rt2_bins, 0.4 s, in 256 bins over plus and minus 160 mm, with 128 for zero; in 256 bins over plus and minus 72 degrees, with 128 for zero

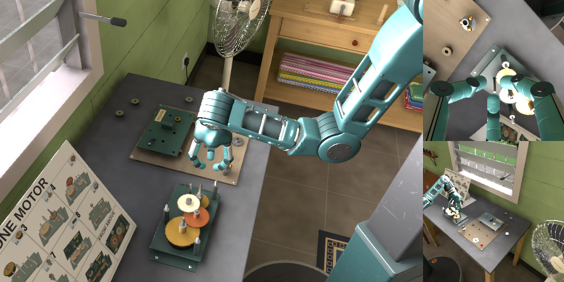R 276 284 141, 0 0 -100, -88 47 0, 23, tips 0 -20 152, 17 10 152, -17 10 152. Base. Camera -334 617 892, 63 -34 -70, -40 -91 9

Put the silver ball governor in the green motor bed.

0 155 84 116 129 128 99 215 128 128 128 128 128 128 128 128 128 128 128 128
